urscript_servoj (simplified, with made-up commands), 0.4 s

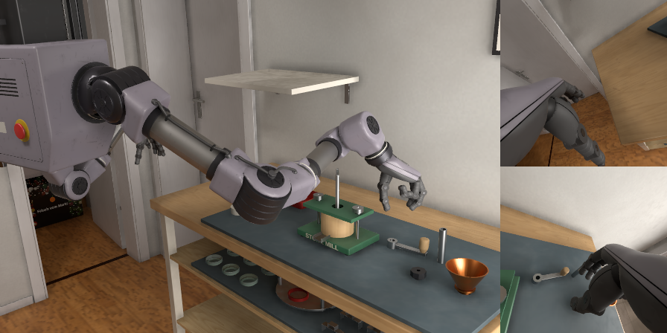R joints 7 58 93 29 -75 53, 479 -649 170, 0 0 -100, 66 -75 0, 44, tips 15 17 124, 23 76 125, 5 76 125, -11 40 66, -27 37 60. L joints 21 2 108 2 -92 1, 555 281 150, 0 0 -100, -100 0 0, 96, tips 15 12 123, 26 -105 124, 5 -106 125, -16 -106 122, -40 -102 103. Torso joints 524. Base. Camera -636 -1012 641, 77 55 -30, 57 -82 -5
right: servoj([0.1189, 1.0046, 1.6212, 0.5065, -1.3083, 0.9225])
right: rq_move(139)
right: set_thumb([0.015, 0.017, 0.124])
right: set_index([0.023, 0.076, 0.125])
right: set_middle([0.005, 0.076, 0.125])
right: set_ring([-0.011, 0.040, 0.066])
right: set_little([-0.027, 0.037, 0.060])
left: servoj([0.3635, 0.0384, 1.8823, 0.0360, -1.6003, 0.0116])
left: rq_move(0)
left: set_thumb([0.015, 0.012, 0.123])
left: set_index([0.026, -0.105, 0.124])
left: set_middle([0.005, -0.106, 0.125])
left: set_ring([-0.016, -0.106, 0.122])
left: set_little([-0.040, -0.102, 0.103])
set_torso([0.524])
set_base([0.000, 0.000, 0.0000])

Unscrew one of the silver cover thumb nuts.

right: servoj([0.2494, 0.7211, 1.7262, 0.2612, -1.5144, 0.8348])
right: rq_move(147)
right: set_thumb([0.015, 0.019, 0.124])
right: set_index([0.023, 0.075, 0.125])
right: set_middle([0.005, 0.074, 0.125])
right: set_little([-0.027, 0.037, 0.059])
left: servoj([0.3634, 0.0384, 1.8824, 0.0368, -1.5998, 0.0121])
